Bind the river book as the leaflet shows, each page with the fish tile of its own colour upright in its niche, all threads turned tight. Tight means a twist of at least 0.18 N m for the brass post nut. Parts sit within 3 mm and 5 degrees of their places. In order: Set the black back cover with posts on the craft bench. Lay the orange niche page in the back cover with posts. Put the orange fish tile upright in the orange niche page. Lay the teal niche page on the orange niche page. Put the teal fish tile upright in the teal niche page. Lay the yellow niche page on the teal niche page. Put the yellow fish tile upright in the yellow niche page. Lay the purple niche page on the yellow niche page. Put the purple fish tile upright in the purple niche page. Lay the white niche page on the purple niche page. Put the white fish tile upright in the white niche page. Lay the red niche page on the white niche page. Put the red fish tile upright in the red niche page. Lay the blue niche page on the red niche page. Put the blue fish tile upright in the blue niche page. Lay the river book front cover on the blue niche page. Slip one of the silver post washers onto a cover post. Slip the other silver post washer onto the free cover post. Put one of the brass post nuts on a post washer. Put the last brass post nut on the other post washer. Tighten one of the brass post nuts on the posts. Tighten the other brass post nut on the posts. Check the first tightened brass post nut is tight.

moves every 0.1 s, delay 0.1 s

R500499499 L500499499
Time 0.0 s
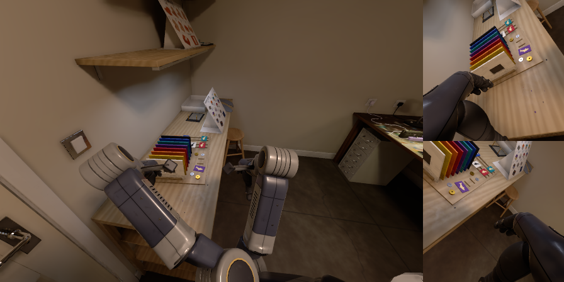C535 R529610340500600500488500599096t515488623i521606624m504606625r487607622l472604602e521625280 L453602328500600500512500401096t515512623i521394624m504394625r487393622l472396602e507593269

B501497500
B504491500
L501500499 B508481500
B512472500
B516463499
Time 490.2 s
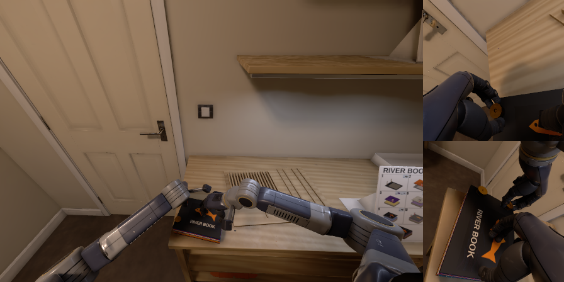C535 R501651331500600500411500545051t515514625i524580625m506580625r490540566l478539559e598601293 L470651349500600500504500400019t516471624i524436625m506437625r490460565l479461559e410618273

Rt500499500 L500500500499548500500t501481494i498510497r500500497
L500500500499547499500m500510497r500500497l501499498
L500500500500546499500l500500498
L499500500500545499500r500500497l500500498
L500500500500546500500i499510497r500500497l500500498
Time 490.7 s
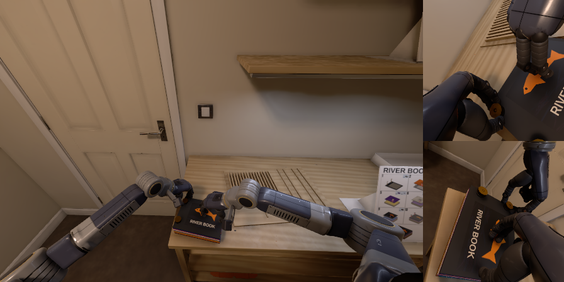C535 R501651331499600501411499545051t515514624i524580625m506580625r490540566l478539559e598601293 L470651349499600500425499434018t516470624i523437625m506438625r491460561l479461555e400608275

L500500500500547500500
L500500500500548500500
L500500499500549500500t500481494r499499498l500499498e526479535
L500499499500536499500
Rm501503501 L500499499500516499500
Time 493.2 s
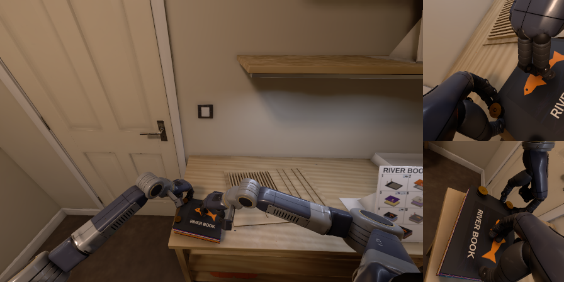C535 R501651331500600500411500545050t515515625i524580625m506580625r490540566l478539559e598601293 L470651349500600500455500411028t515474624i524432625m506432625r490460565l478461558e404615271

L501500500500449500500
L501500500500447501500e534510517
Rt501498500 L500500500500445501500
L500501500499445501500e542498529
L500501500499445501500
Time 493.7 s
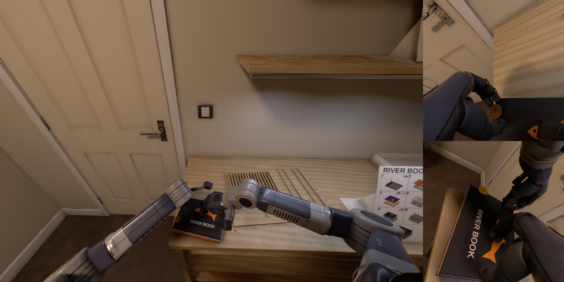C535 R501651331500600500411499545051t515514624i524580625m506580625r490540566l478539559e598601293 L470651349501600500551500414028t515474624i524432625m506432625r490460566l478461559e422620280

Rt500497500m500503501 L500500500499446502500
Ri500499500 L500500498499462502500
L501500498499484501500
hold
Lt500499500m500502500
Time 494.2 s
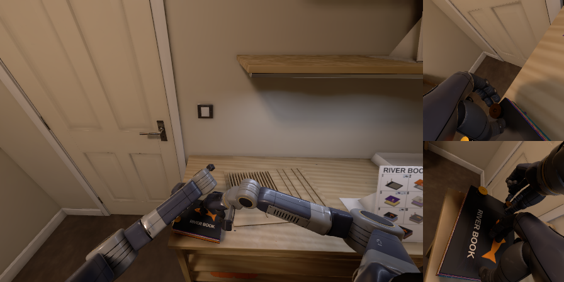C535 R501651331499600501411499545051t515514624i524580625m506580625r490540566l478539559e598601293 L470650349500600500589500454028t515474624i524432625m506432625r490460566l478461559e436618287

Rt500498501 Lt500495500i500503500m500505500
hold
Lt500496500i500504500m500505500
Ri500501500 Lt500499500i500504500m500500499
Rm500503502 Lt500501500
Lt500497499i499500500m500503499
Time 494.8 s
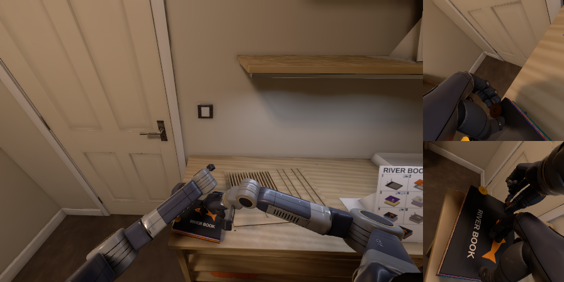C535 R501651331500600500411499545051t515514624i524580625m506580625r490540566l478539559e598601293 L470650349500600500589500454021t515471625i524436625m506435625r490460566l478461559e436618287

Lt501487497i499504499m500508498r500500498l501500499
Lt501482495i499507498m500510497r500500497l501500497
L500500500500508500500t502480494i499509497m499511496e491499499
L499500500500519500500t502480493i499510497r500500497
L499500500500525500500t502479493i498510497m499512496r500500497l500500498
Rm500504501 L499500500500526500500t501478492i498510497m500512495l500500498
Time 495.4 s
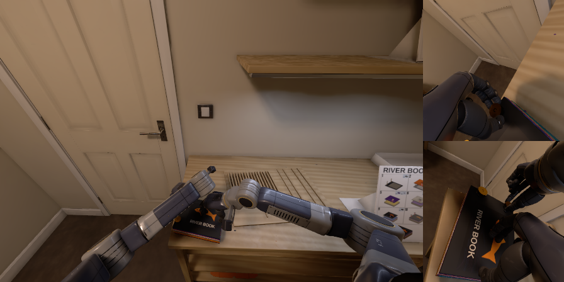C535 R501651331499600501411499545051t515514624i524580625m506580626r490540566l478539559e598601293 L470651349500600500579500438016t516469624i524437625m505437625r491460562l479461556e430619285

L499500500500527500500r500500497l500499498
L500500500500527500500t500480493i499508497m501510496l500499498e477502487
L500500500500518499500t499479493i499509497r499500497l500499498
L500500500500507499500t500477491i499510497m500511495l500499498
L500500500r500499498l500499498
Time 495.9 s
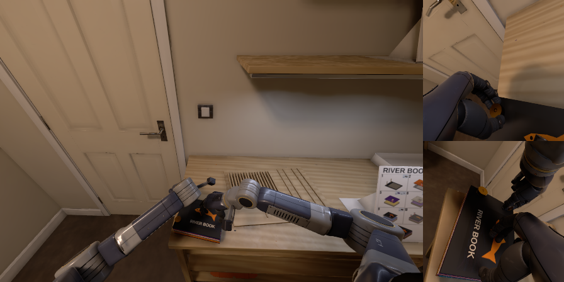C535 R501651331499600501411499545051t515514624i524580625m506580625r490540566l478539559e598601293 L470651349500600500547500412016t516469624i524437625m506438625r490460558l479459553e422620279

Lt500476491m500512495
Rm501504500 Lt500475490i498511496m500513494l500499499
Rt501497500 L500500500500505500500t500473489i497512496m500514494r500499499
L499500500500513500500t500472489
L499500500500512500500r499499499
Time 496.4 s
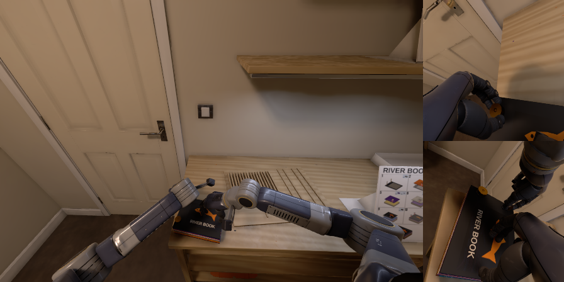C535 R501651331500600500411500545051t515514624i524580625m507581625r490540566l478539559e598601293 L470651349500600500541500409016t516468624i524438625m505438625r490458557l478458551e420621278

Ri500499500m500503501 Lr499499499
Rm500502501 Lt499473489
Lt499474489i499512496m500513494
Lt499472489m500514494r500499500
L499500500500506500500i498512496
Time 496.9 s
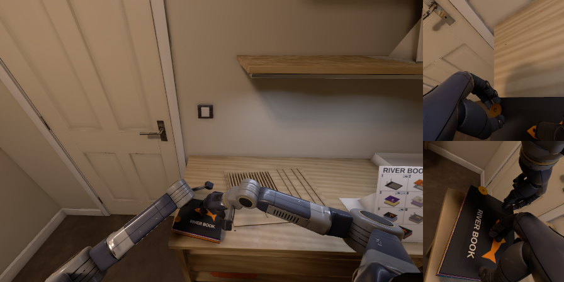C535 R501651331499600500411499545051t515514624i524580625m507581625r490540566l478539559e598601293 L470651349500600500534500406016t516468624i524438625m505438625r490458556l478458551e419621277

L499500500500513500500
Rt500498501m500501501 L499500500500512500500t499472488m500514493
hold
Rm499501502
hold
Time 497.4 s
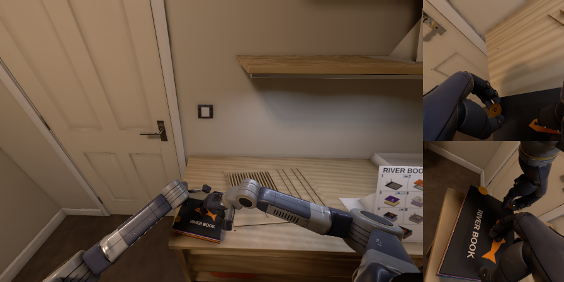C535 R501651331500600500411499545051t515514625i524579625m507581625r490540566l478539559e598601293 L470651349500600500520500402016t516468624i524437625m505438625r490457556l478458551e416621275

hold
Rm500501501 L498500500500509500500e491497497
L498500500500520500500
L498500501500526500500
L498499501500527500500
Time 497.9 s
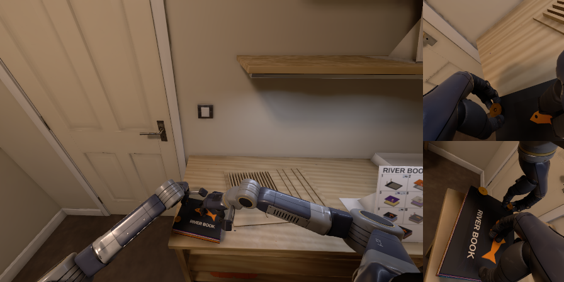C535 R501651331499600501411499545051t515514625i524579625m506580626r490540566l478539559e598601293 L470651349500600500496500400016t516468624i524437625m505438625r490457556l478458551e411620272

Rm500501500 L498499501501519500500e486494495
Rt501498500 L498499501501508499500
Lt498472489
hold
L498499501500501500500
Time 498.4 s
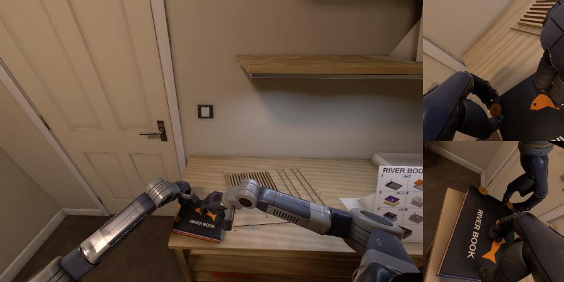C535 R501651331500600500411499545051t515514624i524579625m506581625r490540566l478539559e598601293 L469651349500600500479500402016t516468624i524437625m505438625r490457556l478458551e407618271

L498500501500509501500
Rm500500501 L498500502500519501500
L498500502500525500500
L498500502500527500500t497472488
Rm500499500 L498499502500520500500
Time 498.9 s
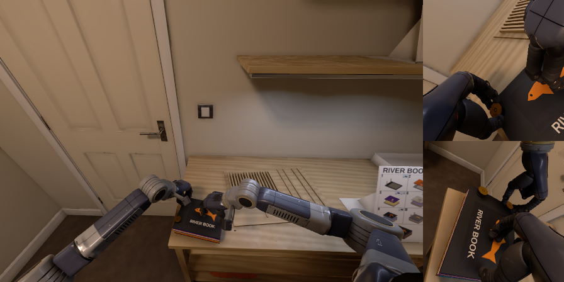C535 R501651331499600501411499545051t515514624i524579625m506580625r490540566l478539559e598601293 L469651349500600500447499415016t516468624i524437625m505438625r490457556l478458551e403614272

Le494493502
L498499502501502500500
hold
hold
L498500502500508500500
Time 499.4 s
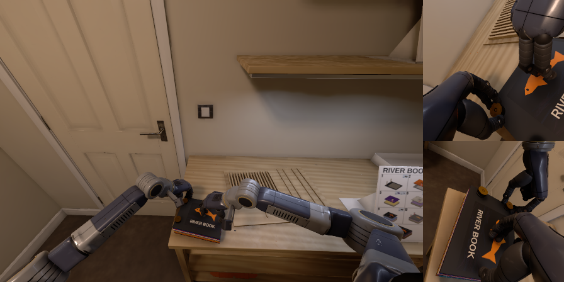C535 R501651331500600500411499545051t515514624i524579625m506580625r490540566l478539559e598601294 L469651349500600500441500420016t516468624i524437625m505438625r490457556l478458551e402613272

L498500502500520500500t496473489
L499500503500526500500
Rm500498501 L499500503500527500500
Ri500501500 L499499502501520500500
L499499502
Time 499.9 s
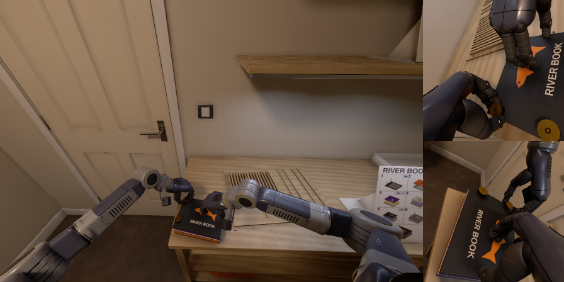C535 R501651331500600501411499545051t515513624i524579625m506580625r490540566l478539559e598601293 L469651349500600500414499449016t516468624i524437625m505438625r490457556l478458551e402609276

hold
Lt495473489
hold
Rt501499500 L499500502500509500500
L500500502500520500500
L500499503501518500500
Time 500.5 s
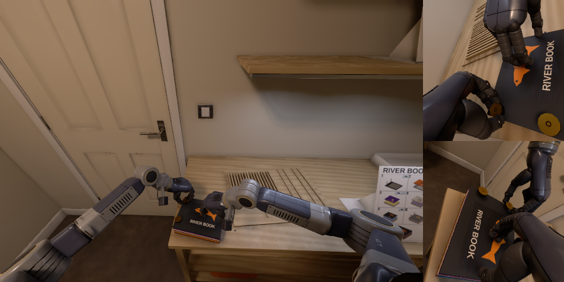C535 R501651331499600501411499545052t515513624i524580625m506580626r490540566l478539559e598601293 L469651349500600499409500459016t516468624i524437625m505438625r490457556l478458551e403607279

Rt500500501m499499500
L500499502500502500500
hold
hold
Rm500498500 L500499502501508500500e501494507
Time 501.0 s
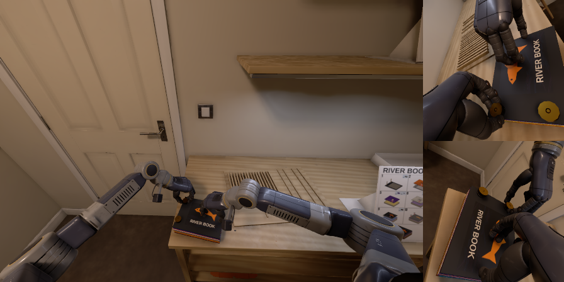C535 R501651331500600500411500545051t515514625i524580625m506580625r490540566l478539559e598601293 L469651349500600499405500470016t516468624i524437625m505438625r490457556l478458551e404607280

Rm501498500 L500499502501520500500t494473488
Rt501500500 L501499502500518500500
Rt501499500 L501499502500508500500
hold
hold
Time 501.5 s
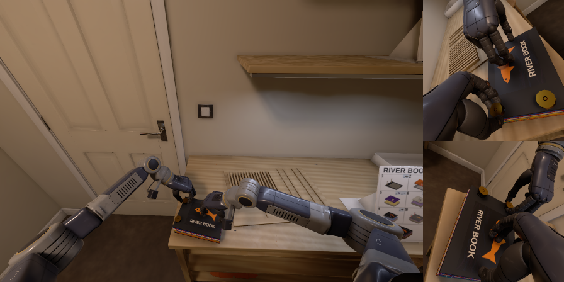C535 R501651331500600500411500545051t515514624i524580625m506580625r490540566l478539559e598601293 L470651349500600499401500490016t514468624i524437625m505438625r490457556l478458551e406604284

L501499502501512500500
L501499502501522500500
L502499502500516500500
L502499502500506500500
hold
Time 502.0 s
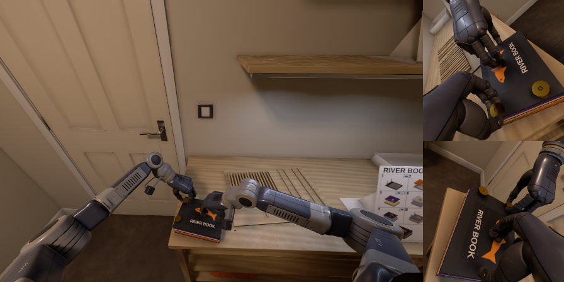C535 R501651331500600500411500545051t515514624i524580625m506580625r490540566l478539559e598601293 L470651350500600500401500510016t514468624i524437625m505438625r490457556l478458551e409601288

hold
Ri500499500m500499500 Lt498486495i499507498m500507497
Lt500501500i500501500m500501500
Lt500501500i500498500m500499500
Rt500500501 Lt499502500i500497500m500497500
Lt499503500i500496500m500496500
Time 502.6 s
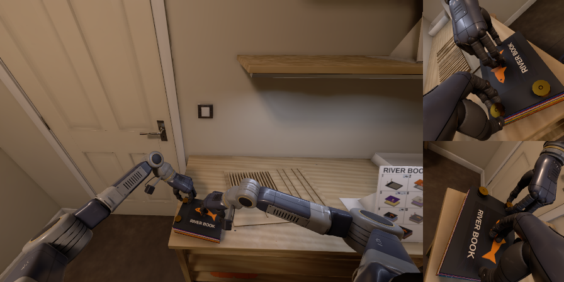C535 R501651331500600500411500545051t515514624i524580625m506580625r490540566l478539559e598601293 L470651350500600500401500511021t514471624i524434625m505437625r490457556l478458551e410601289

Lt499505500i499496500m500495500r500501502l500501501
Lt500504500i499496500r500500504l501502505
Rm500500501 Lt501503500i500499500m501497500r500501505l500501503
L500499499t501501500r500501503l501502505
Lr500503504l500501504
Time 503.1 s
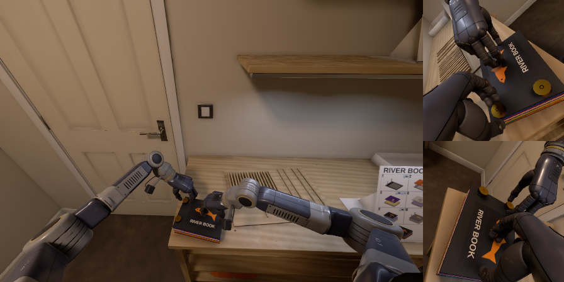C535 R501651331500600500411500545050t515514625i524580625m506579625r490540566l478539559e598601293 L470650350500600500401500511030t514476624i524430625m506431625r490458561l478460555e410601289

Rt501499500 L500500499500489500500t501497500i500501500m500501500r500502505l501501504
L500501499500468500500t501492499i499503499m500503499r500501503l501500502e481511478
L500501498500455500500t501497500i500502500m500501500r500500502l501500501
L500499497500453500500t500501500i500501500r500500501l500500501
Rm500501500 L501499498500454500500t500504501
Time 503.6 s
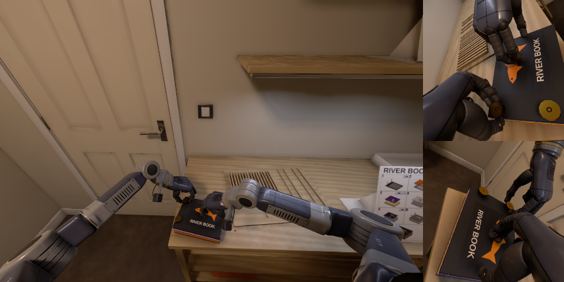C535 R501651331500600500411500545050t515514624i524579625m506579625r490540566l478539559e598601293 L470651349499600500411499454024t515472624i524433625m506432625r490460565l479461559e402607277

L501500499500455500500
L501500499500455500500
L501500499500453500500
Rm500501501 L501500500500452500500
L501500501500450501500e528513511
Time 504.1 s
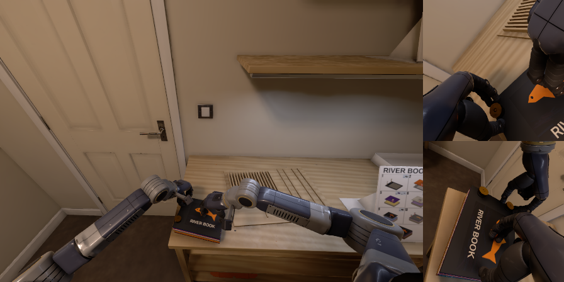C535 R501651331500600500411500545050t515514624i524579625m506579625r490540566l478539559e598601293 L470651349501600500478500402028t515475625i524432625m506432625r490460566l478461560e407616272

L500500500500451501500
Ri500501500 L500500500500468501500
Rm501502501 L500501499500488501500
hold
Lt500495499i500503500m500503500
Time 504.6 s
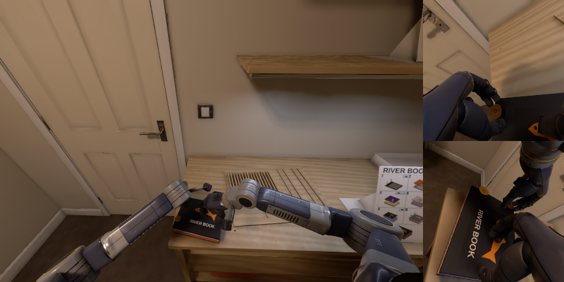C535 R501651331500600500411500545050t516514624i524580625m507579625r490540566l478539559e598601293 L470651349500600501526501403028t515475625i524432625m506432625r490460566l478461560e415619277

Lt500493499i500505500m500504500
Rt500498500m500502500 Lt500494500m500504500
Lt500501500i500505500m500504500
Li499500500m500505500
Ri500499500 Lt500495499i499502500m500501500
Lt501482496i499507498m500505498r500499498l501500498
Rm500502501 Lt503473491i499513496m499509495r500500497
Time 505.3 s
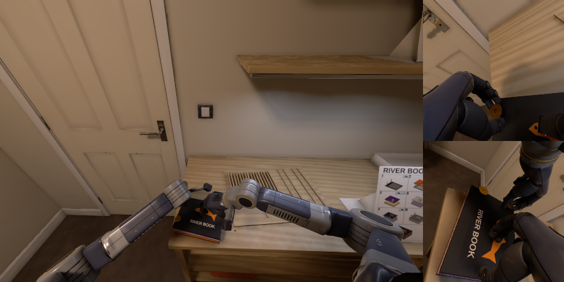C535 R501651331500600500411500545051t515514624i524580625m507580625r490540566l478539559e598601293 L470651349500600500525500403020t515472624i523436626m506437626r490460566l478461560e416619277

L500500500500501500500t502478493i499511496m499509496l501500497
Rm499502501 L500500500500510500500t503478493i498512496m500510496r500500497
L500500500500521500500r500500497l501500497e484496493
L499500500500526500500t503478492i498512496
L500500500500527500500t501477492r500500497l500500498
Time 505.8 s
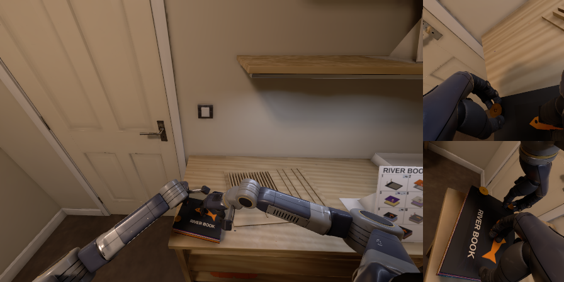C535 R501651331500600500411500545051t515514624i524580625m506580625r490540566l478539559e598601293 L470651349500600500505500400016t517469625i524437625m506439625r490460561l479461556e410618274

L501500500500526500500t498474490i497514495m499509496l500500498
Rt500499501 L501500500500525499500t497472489i497515495m499510496r500499497l500500498
L501500500500517499500t496471488i497516494m500510495l500499498e489492499
Lt495471488
Rm501503501 Lt494472488r499499499l500499499
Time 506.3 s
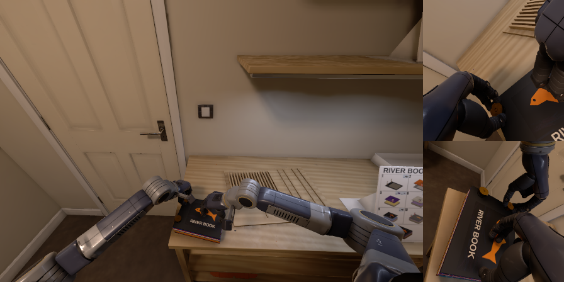C535 R501651331500600500411500545050t515514624i524579625m506579625r490540566l478539559e598601293 L470651349500600500466500406014t521468624i524437625m505440624r490459558l479460552e404614272

Ll500499499
L501499500500502500500
L501499500500511500500t493472488r500498499l500499499
L502500499500520500500
Rt500498500 L501500499500516500500t492472488
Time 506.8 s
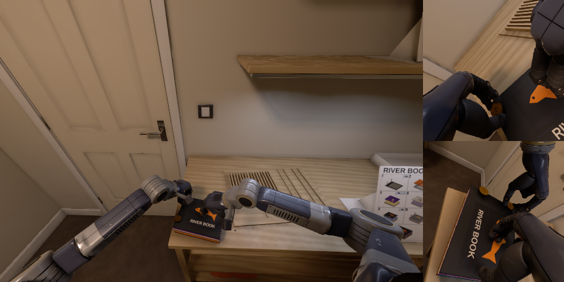C535 R501651331500600500411500545050t515514624i524579625m506579625r490540566l478539559e598601293 L470651349500600500456500410015t520468624i524437625m505440624r490458556l478459551e402612272

Rm501504501 L501500499500507500500
Ri500501500
hold
L501500500500501500500t493472488
L501500500500511500500
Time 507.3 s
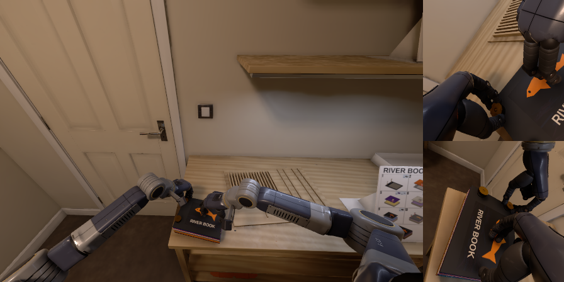C535 R501651331500600500411500545050t515514624i524580625m507580625r490540566l478539559e598601293 L470651349500600500447500415015t518468624i524437625m505439624r490457556l478458551e402612272

Rm500504502 L501500500500521500500
L501500500500516500500
Lt493472488e498495503
hold
L500500500500501500500
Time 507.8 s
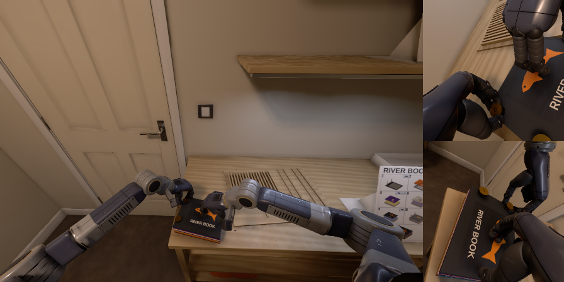C535 R501651331500600501411499545051t515514624i524580625m506579625r490540566l478539559e598601293 L470651349500600500431500428015t515468624i524438625m505438625r490457556l478458551e400609274

Rt500499501
Rm500505501
L500500500500501500500
L500500500500511500500t499473489m500512495
L500500501500520500500
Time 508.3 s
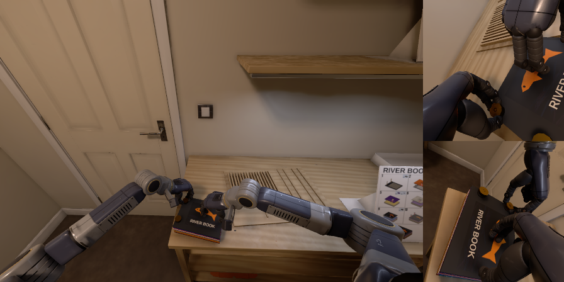C535 R501651331500600500411500545050t515515625i524580625m506580626r490540566l478539559e598601293 L470651349500600500426500433015t512468624i524438625m505438625r490457556l478458551e400608274

L501500501500516500500
L501499501500507500500
Rm501505501
Rt500498500
L500500500500501500500
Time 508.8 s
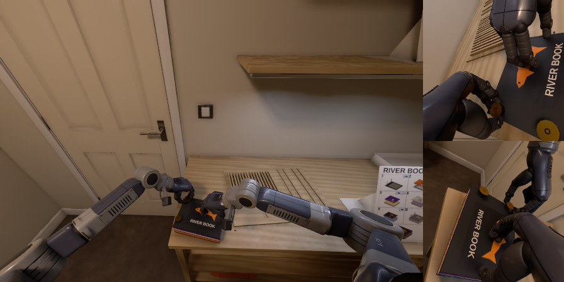C535 R501651331500600500411500545050t515514625i524580625m506580625r490540566l478539559e598601293 L470651349500600500417500444015t513468624i524438625m505438625r490457556l478458551e400607276

Rt500497500 L500500500500511500500
L500500501500520500500t499472488
L501500501500516500500
hold
hold
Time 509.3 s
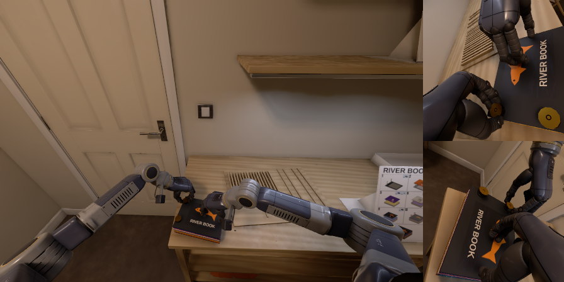C535 R501651331500600500411500545051t515514624i524580625m507580625r490540566l478539559e598601293 L470651350500600500407500462015t514468624i524438625m505439624r490457556l478458551e402606279

L500500500500512500500
L501500501500522500500e508490515
L501499501500517500500
hold
hold
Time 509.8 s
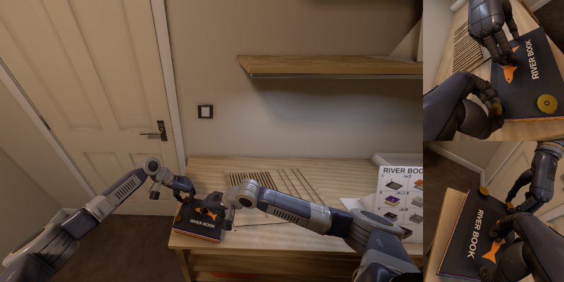C535 R501651331500600500411500545051t515514624i524580625m507580625r490540566l478539559e598601293 L470651350500600499401500483015t515468624i524437625m505439624r490457556l478458551e404603283

hold
L501500500501512500500
Rm500504501 L501500500501522500500
Rm500504501 L501499500500516500500
hold
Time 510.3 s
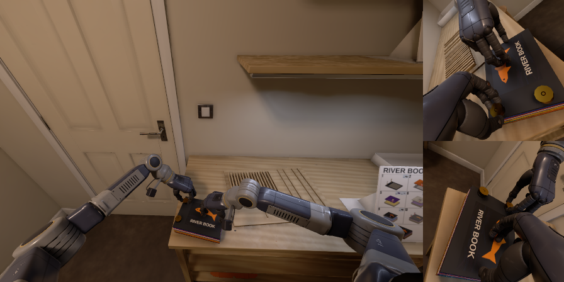C535 R501651331500600500411500545051t515514624i524580625m506580625r490540566l478539559e598601293 L470651350500600500400500503015t515468624i524437625m505439624r490457556l478458551e407601287

L501499500
hold
L501499500500502500500
L501499500500511500500
L501499501501519500500
L501499501501514500500i497517493
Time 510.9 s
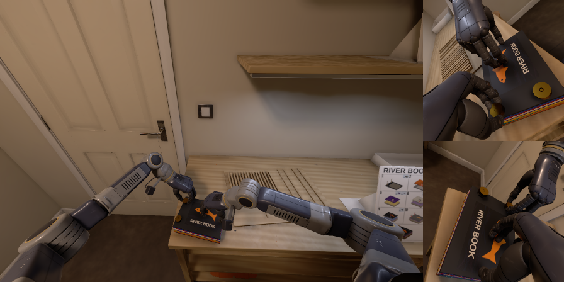C535 R501651331500600500411500545051t515514624i524580625m506580625r490540566l478539559e598601293 L470651350500600500401500514015t515468624i524437625m505439624r490457556l478458551e411599290

L501499500500506501500
hold
hold
Lt497478492i497513496m500507497
Lt498492498i499504499m500503499
Lt500501500i500499500m500499500
